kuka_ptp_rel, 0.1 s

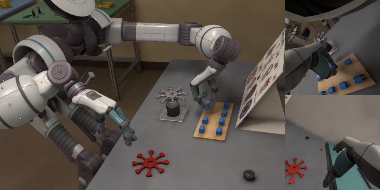R joints 65 85 -11 135 52 -77 55, 641 -417 201, 31 -12 -94, 94 -14 32, 119, tips 21 -14 152, 30 130 154, 6 130 155. L joints 116 30 -72 84 111 -102 -112, 751 55 58, 20 -17 -96, 96 24 16, 5, tips 21 -38 153, 24 -74 155, 9 -54 85. Torso joints 286. Camera 1196 -1034 815, -49 71 -50, 85 50 -13

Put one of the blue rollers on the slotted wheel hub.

R: PTP_REL {A1 -0.24, A2 0.19, A3 0.01, A4 0.02, A5 -0.04, A6 0.24, A7 0.15}
L: PTP_REL {A1 -0.01, A2 1.01, A3 1.07, A4 1.37, A5 0.88, A6 1.40, A7 3.36}
L: GRIP(0.0)
L: SET_middle({middle_x 0.0, middle_y -0.6, middle_z -1.0})
